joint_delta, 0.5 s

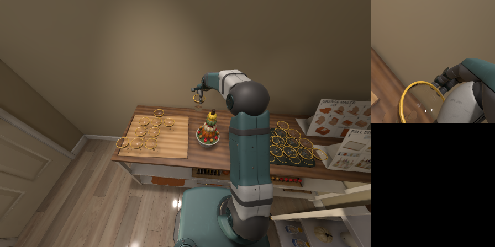R joints -12 36 82 25 0, 716 152 304, 0 0 -100, 98 20 0, 76, tips 16 1 125, 21 93 126, 4 90 125. Torso joints 671. Base. Camera 17 181 858, 63 6 -77, 10 -100 0

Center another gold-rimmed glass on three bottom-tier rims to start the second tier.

R608439596467496485t499517501i499488500m500493500 B500500500
